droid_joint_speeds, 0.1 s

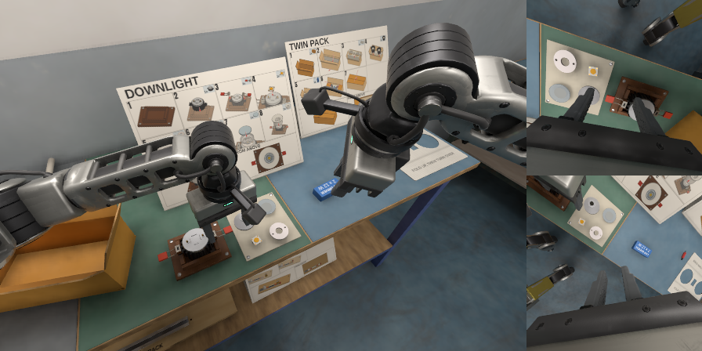R joints 75 36 -66 124 -108 101 -1, 397 -89 1018, 28 10 -96, 95 -16 26, 26. L joints 55 33 -68 113 -117 101 -72, 375 107 879, 0 0 -100, -60 80 0, 68. Torso joints 431. Base. Head 6 46. Camera 120 9 1305, 69 7 -72, 11 -99 0

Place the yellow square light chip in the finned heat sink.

[0.10, 0.55, -0.10, 0.67, 0.23, -0.15, 0.24, 0.76, 0.03, -0.54, -0.16, -0.50, -0.19, -0.05, 0.16, 0.38, -0.009, 0.000, 0.000, 0.00, 0.00, 0.00]
